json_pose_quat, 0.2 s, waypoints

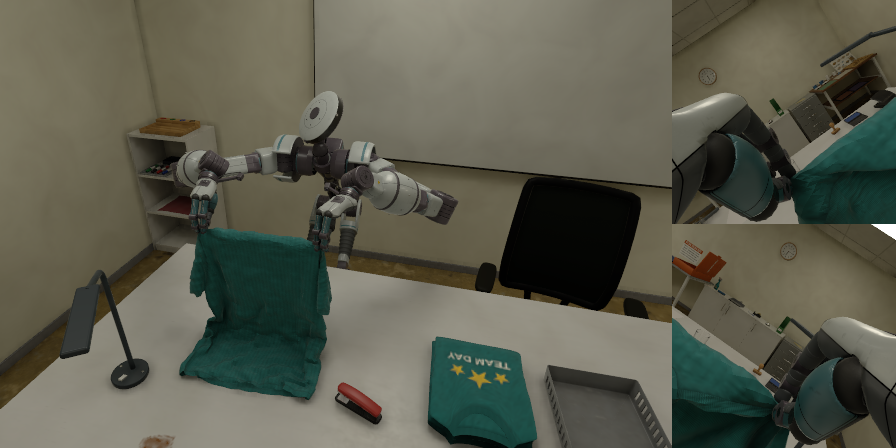R 917 -164 402, 49 10 -86, 85 16 50, 0, tips 22 53 151, 27 72 155, 6 65 153. L 916 233 404, 50 -8 -86, -85 15 -51, 0, tips 21 -56 150, 29 -71 155, 6 -61 152. Base. Camera 1900 529 1051, -85 -22 -49, -26 97 1
{"right": {"position": [0.917, -0.164, 0.402], "rotation": [0.165, 0.616, 0.743, 0.202], "gripper": 0.000, "thumb": [0.022, 0.053, 0.151], "index": [0.027, 0.072, 0.155], "middle": [0.006, 0.065, 0.153]}, "left": {"position": [0.916, 0.233, 0.404], "rotation": [0.170, -0.619, 0.740, -0.199], "gripper": 0.000, "thumb": [0.021, -0.056, 0.150], "index": [0.029, -0.071, 0.155], "middle": [0.006, -0.061, 0.152]}, "base": [0.000, 0.000, 0.000]}

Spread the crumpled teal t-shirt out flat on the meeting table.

{"right": {"position": [0.886, -0.163, 0.369], "rotation": [0.152, 0.616, 0.750, 0.189], "thumb": [0.025, 0.080, 0.139], "index": [0.029, 0.049, 0.145], "middle": [0.007, 0.058, 0.149]}, "left": {"position": [0.885, 0.232, 0.370], "rotation": [0.153, -0.620, 0.747, -0.185], "thumb": [0.025, -0.079, 0.139], "index": [0.029, -0.048, 0.145], "middle": [0.007, -0.056, 0.149]}}
